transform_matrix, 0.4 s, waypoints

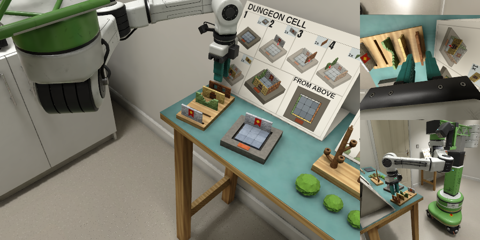R 839 53 92, 0 0 -100, 98 19 0, 26. Camera 140 -515 675, 51 56 -66, 74 -68 -1
matrix: -0.187 0.982 -0.002 0.839 0.982 0.187 -0.003 0.053 -0.002 -0.002 -1.000 0.092; gripper: 0.026

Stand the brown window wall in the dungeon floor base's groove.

matrix: -0.188 0.982 0.000 0.839 0.982 0.188 0.000 0.055 -0.001 0.000 -1.000 0.044
